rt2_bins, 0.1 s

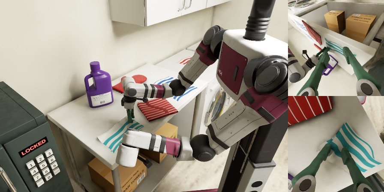R 490 -223 44, 1 4 -100, 24 97 4, 29. L 485 31 94, -9 -78 -62, 41 54 -73, 40. Camera 472 628 727, -6 -84 -54, -100 8 -2

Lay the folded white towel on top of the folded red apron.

0 128 125 129 127 127 139 79 128 128 128 128 128 128 153
